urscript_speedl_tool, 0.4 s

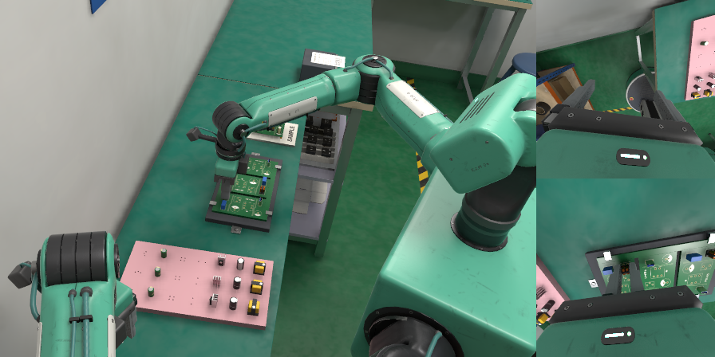R -6 872 951, -1 100 1, 13 -1 99, 15. L -160 691 386, 0 100 0, 49 0 87, 110. Camera 915, 7 65 76, 99 -11 0

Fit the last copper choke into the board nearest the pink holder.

speedl(in_tool([0.000, -0.001, 0.014, 0.00, 0.00, 0.00]), a=5) # right
rq_move(255) # right
speedl(in_tool([0.000, 0.000, 0.000, 0.00, 0.00, 0.00]), a=5) # left
rq_move(0) # left
